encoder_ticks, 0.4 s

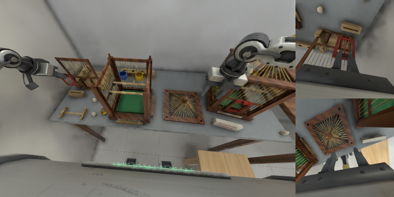R joints 101 60 -109 114 -89 79 64, 400 -258 202, 0 0 -100, -20 -98 0, 54. L joints 88 84 -103 90 -94 44 7, 486 506 183, 52 -1 -86, 1 100 0, 17. Torso joints 429. Base. Head 4 55. Camera 112 5 552, 57 4 -82, 7 -100 0
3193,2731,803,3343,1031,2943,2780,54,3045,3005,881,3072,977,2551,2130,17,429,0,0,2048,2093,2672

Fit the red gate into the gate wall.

3196,2730,801,3343,1033,2943,2781,54,3150,2903,848,3065,951,2639,2236,0,429,0,0,2048,2093,2672
